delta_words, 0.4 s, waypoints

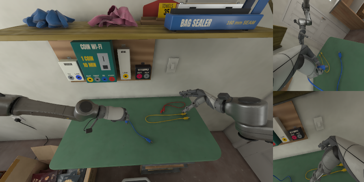R 248 388 347, -71 67 21, 28 0 96, 104, tips 9 -10 133, 25 112 135, 7 113 135, -11 113 131. L -63 504 308, 33 88 35, -94 31 11, 1, tips 16 -38 135, 17 -61 136, 7 -49 67, -11 -47 59. Base. Head -3 42. Camera 671, 0 67 74, 100 0 0

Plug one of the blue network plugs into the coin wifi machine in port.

R right 0r500500500 L left 38 up 30 away 28 tipaway 20 cw 11 tipleft 7 close 1t502483495i503516494m500500500r500500500 B500500500
